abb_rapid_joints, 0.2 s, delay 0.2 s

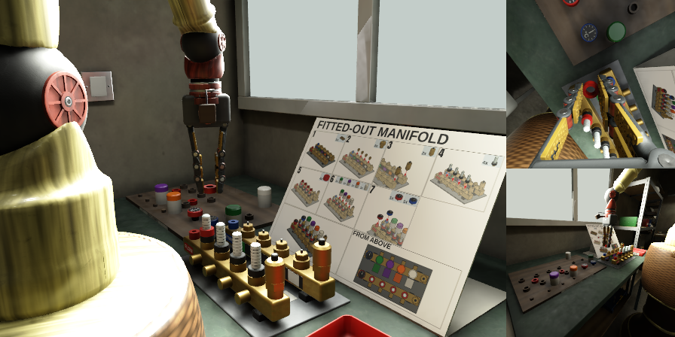R joints -52 1 34 107 1 37 153, 309 363 999, -1 1 -100, 98 -21 -1, 24. Torso joints 266. Base. Camera 104 -442 1215, 34 91 -22, 93 -36 -3
MoveAbsJ [-52.0,0.7,34.1,107.4,1.1,37.2,153.4], vmax, fine, tool0;
g_MoveTo 24.1;
Set_torso [265.6];
Set_base [0.0,0.0,0.0];

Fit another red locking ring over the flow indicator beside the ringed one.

MoveAbsJ [-44.0,-10.9,35.5,120.1,-0.3,35.3,145.9], vmax, fine, tool0;
g_MoveTo 20.5;
Set_base [0.0,-0.2,0.0];
